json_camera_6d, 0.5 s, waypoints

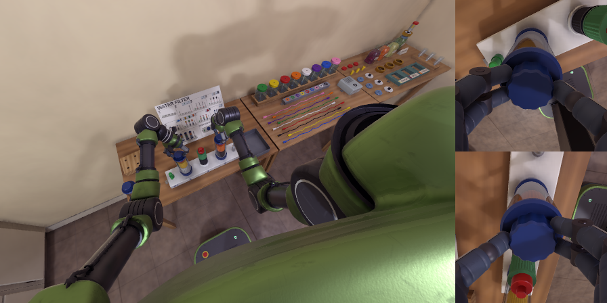R -42 -80 932, 0 51 86, 65 65 -38, 36, tips 0 -27 145, 12 26 146, -12 26 146. L -251 13 877, -1 50 87, 100 6 -2, 36, tips 0 27 145, 12 -26 146, -12 -26 146. Base. Camera 1009, 0 -50 -87
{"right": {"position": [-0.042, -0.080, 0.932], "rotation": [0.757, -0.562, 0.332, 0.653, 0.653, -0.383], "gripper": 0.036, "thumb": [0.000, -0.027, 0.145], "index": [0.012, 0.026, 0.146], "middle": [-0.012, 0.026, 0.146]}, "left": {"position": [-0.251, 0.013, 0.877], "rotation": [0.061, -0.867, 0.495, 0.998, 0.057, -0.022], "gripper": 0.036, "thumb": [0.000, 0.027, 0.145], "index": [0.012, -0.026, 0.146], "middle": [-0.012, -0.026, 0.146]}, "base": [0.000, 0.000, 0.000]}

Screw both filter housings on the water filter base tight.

{"right": {"position": [-0.043, -0.081, 0.932], "rotation": [0.825, -0.489, 0.284, 0.565, 0.717, -0.407], "gripper": 0.021, "thumb": [0.000, -0.019, 0.143], "index": [0.012, 0.021, 0.145], "middle": [-0.012, 0.021, 0.145]}, "left": {"position": [-0.250, 0.013, 0.876], "rotation": [0.170, -0.853, 0.494, 0.985, 0.147, -0.085], "gripper": 0.021, "thumb": [0.000, 0.019, 0.143], "index": [0.012, -0.020, 0.145], "middle": [-0.012, -0.020, 0.145]}, "base": [0.000, 0.000, 0.000]}
